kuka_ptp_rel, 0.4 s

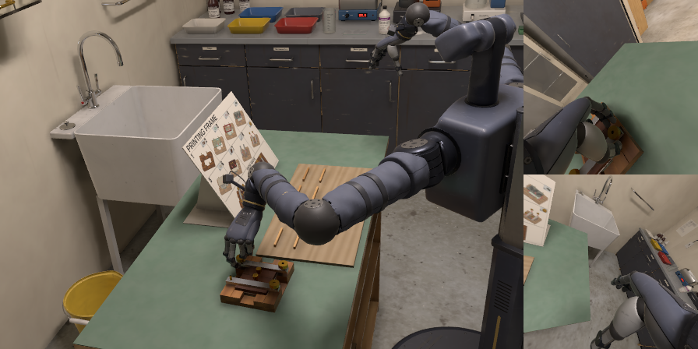R joints 97 54 -63 107 -106 97 -131, 537 -247 293, 0 0 -100, 100 0 0, 96, tips 15 -12 123, 21 106 124, 4 106 125, -13 107 122, -28 104 102. L joints 75 91 -83 114 57 -104 125, 362 562 57, 0 0 -100, 25 -97 0, 32, tips 14 -23 124, 23 -70 125, 6 -70 126, -10 -41 66, -21 -39 59. Torso joints 656. Base. Camera -607 1228 966, 68 -54 -50, -65 -75 -8

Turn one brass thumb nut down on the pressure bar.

R: PTP_REL {A1 0.01, A2 0.04, A3 0.02, A4 0.07, A5 0.02, A6 0.02, A7 0.03}
L: PTP_REL {A1 -0.02, A2 0.03, A3 -0.03, A4 0.09, A5 0.00, A6 0.02, A7 0.08}
L: GRIP(22.2)
L: SET_thumb({thumb_x 0.9, thumb_y -5.1, thumb_z 0.0})
L: SET_index({index_x 0.0, index_y 3.2, index_z 0.1})
L: SET_middle({middle_x 0.0, middle_y 6.0, middle_z -1.0})
